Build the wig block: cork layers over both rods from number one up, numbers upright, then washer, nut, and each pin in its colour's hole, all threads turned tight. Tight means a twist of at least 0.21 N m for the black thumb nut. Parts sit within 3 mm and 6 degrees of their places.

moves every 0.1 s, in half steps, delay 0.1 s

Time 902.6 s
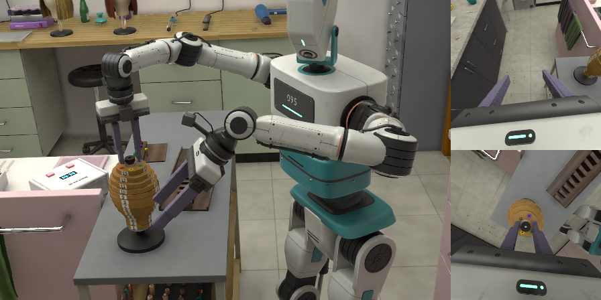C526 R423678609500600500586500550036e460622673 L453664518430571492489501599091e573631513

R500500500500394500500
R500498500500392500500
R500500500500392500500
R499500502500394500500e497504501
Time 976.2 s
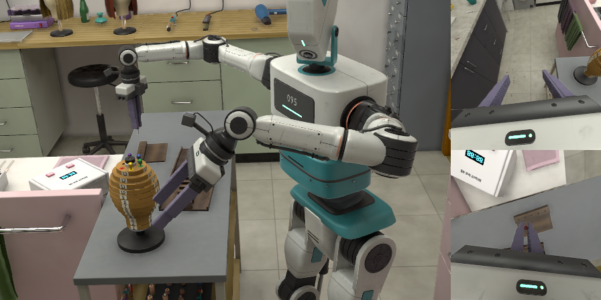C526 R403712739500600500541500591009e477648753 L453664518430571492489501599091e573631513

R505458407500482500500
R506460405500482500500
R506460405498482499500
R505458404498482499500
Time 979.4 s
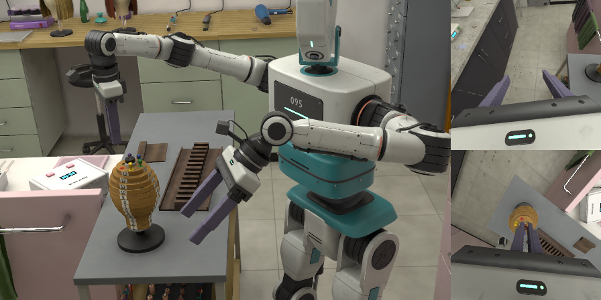C526 R416663606500600501457500590009e455621665 L472665503432571482475500597091e592632515

R497500505 L495500504
hold
R503500499
L501500498
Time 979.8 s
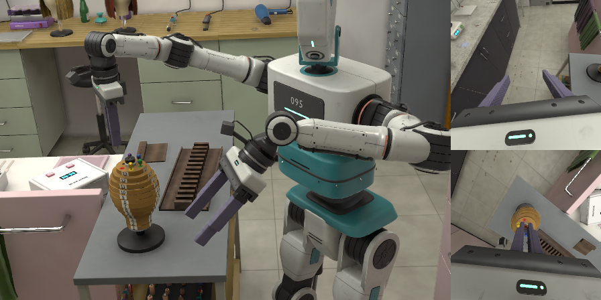C526 R416664605500600500456500590009e454621664 L473664503432571482474501597091e593631515

hold
hold
hold
hold
R501506498
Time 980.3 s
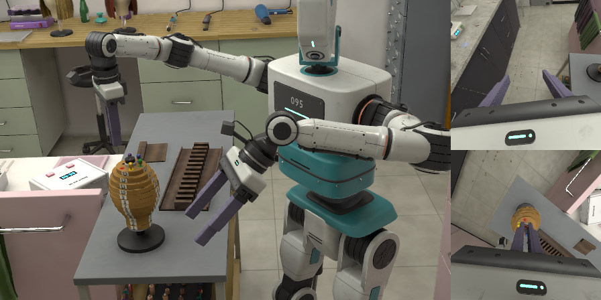C526 R416664605500600500456500590009e454621664 L473664503432571482474501597091e593631515

R501512498
R501520498
R501528498
R503532499
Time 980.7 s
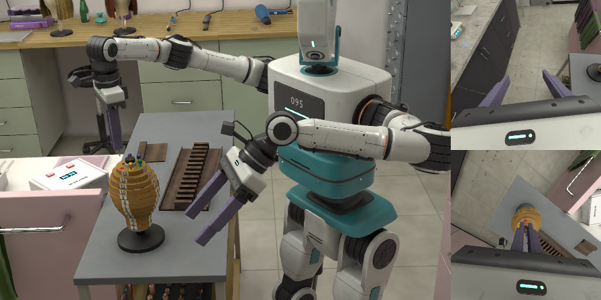C526 R416667604500600500456500590009e454622665 L473664503432571482474501597091e593631515

R503532499
R501524498
R500514500
R500508500
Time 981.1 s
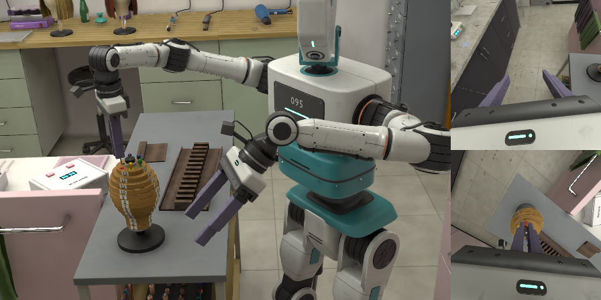C526 R417673604500600500456500590009e452625667 L473664503432571482474501597091e593631515

hold
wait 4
R498502499
R498506499
R500510500
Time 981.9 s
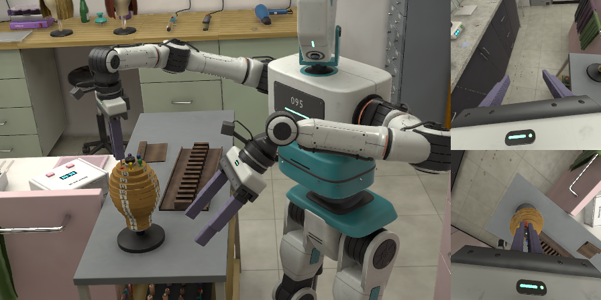C526 R417674604500600500456500590009e451626668 L473664503432571482474501597091e593631515

R500512500
R500514500
R500516500
R500520500
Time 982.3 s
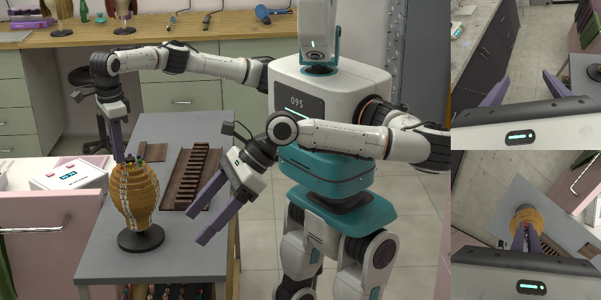C526 R417676604500600500456500590009e451627668 L473664503432571482474501597091e593631515

R500522500
R500520500
R500514500
R500512500
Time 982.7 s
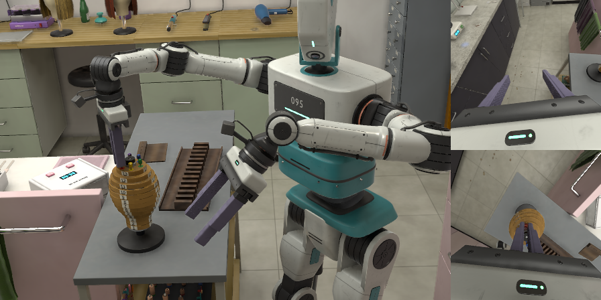C526 R417679604500600500456500590010e450628669 L473664503432571482474501597091e593631515

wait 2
R500506500500500500510
R500500500500500500506
hold
R500498500
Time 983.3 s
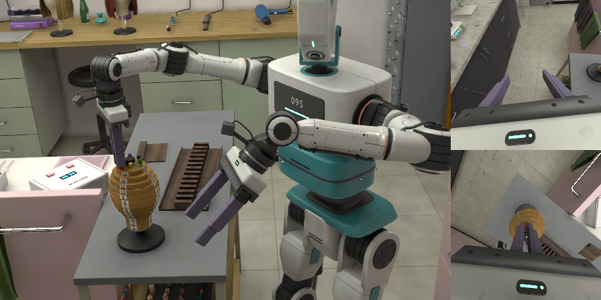C526 R417679604500600500456500590011e450628670 L473665503432571482474501597091e593632515

R500488500
R500474500
R503454502e511474490
R510438506500500500540e515466495
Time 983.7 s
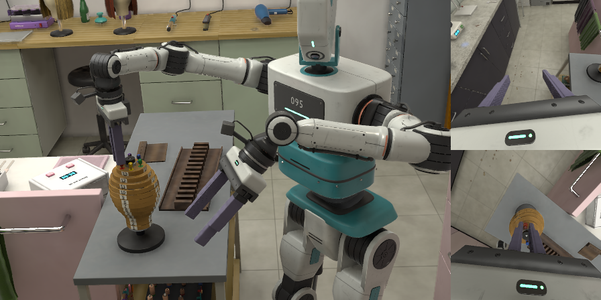C526 R416676604500600500456500590016e450627669 L473664503432571482474501597091e593631515

R525428517500500500540e513464510
R536428525500500500540e509466524
R534444525500500500540e506470525
R525464517501500498540e508476517
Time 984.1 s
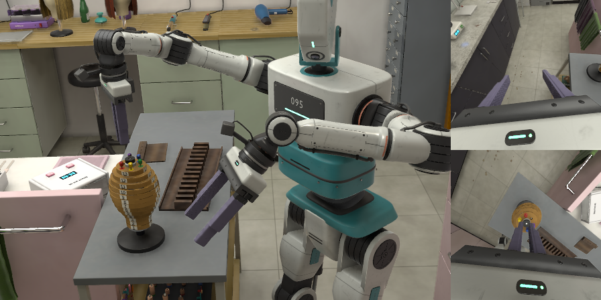C526 R421661608500600500456500590016e453620671 L473664503432571482474501597091e593631515

R512484507501500498540
R502496501500500500540
R500500500500500500540
R500500500500500500540
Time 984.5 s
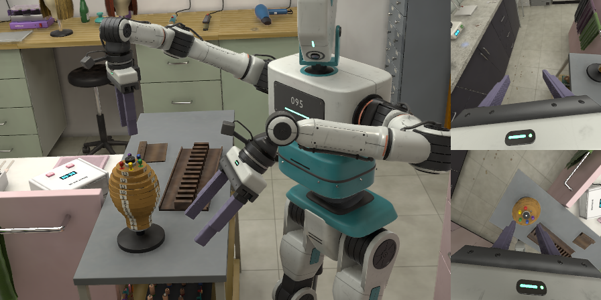C526 R425656610500600500456500590056e454616674 L473665503432571482474501597091e593631515

R500500500500500500540
R500500500500500500540
R500500500500500500540
R500500500500500500540
R500500500500500500538
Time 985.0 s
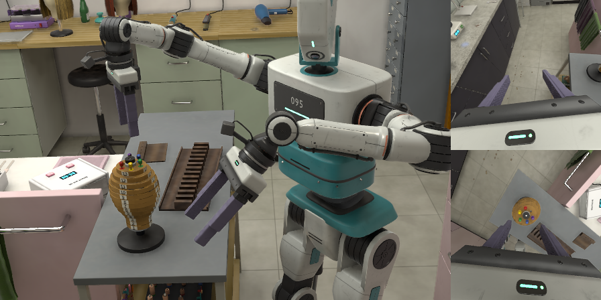C526 R425656610500600500456500590090e454616674 L473664503432571482474501597091e593631515

hold
hold
hold
hold
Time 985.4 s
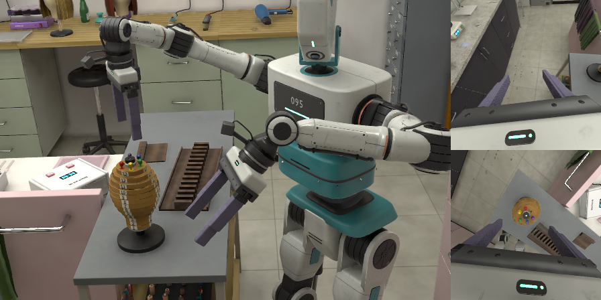C526 R425656610500600500456500590128e454616674 L473664503432571482474501597091e593631515

hold
hold
hold
hold
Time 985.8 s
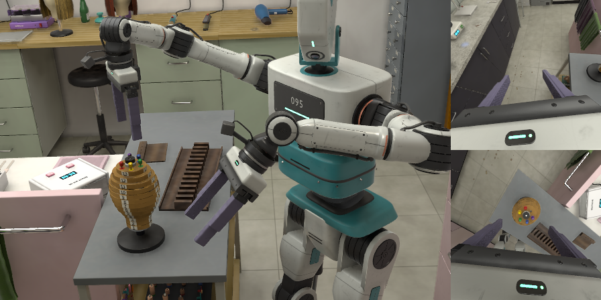C526 R425656610500600500456500590128e454616674 L473664503432571482474501597091e593631515

hold
hold
hold
hold
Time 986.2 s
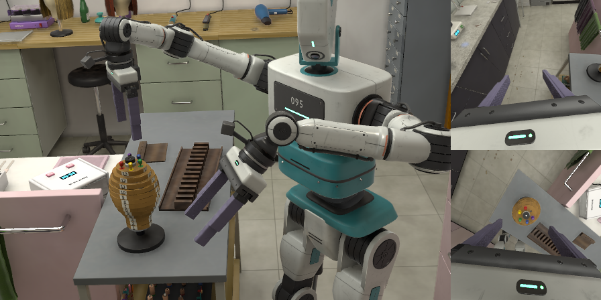C526 R425656610500600500456500590128e454616674 L473664503432571482474501597091e593631515

done
